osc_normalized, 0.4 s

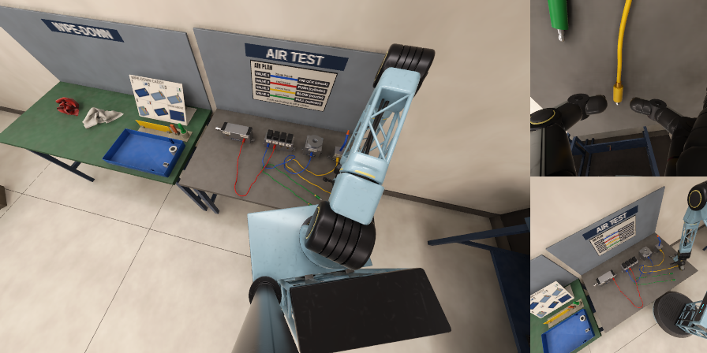R 349 -305 33, -10 -20 -98, 80 -60 4, 31, tips 0 -28 158, 30 124 157, 0 26 160, -30 123 159. Camera 2 194 1093, 45 -6 -89, -13 -99 0

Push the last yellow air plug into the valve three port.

[-0.009, 0.006, -0.130, 0.000, 0.000, 0.000, 0.59, 0.000, 0.000, 0.000, 0.000, 0.000, 0.000, 0.000, 0.000, 0.000, 0.000, 0.000, 0.000]
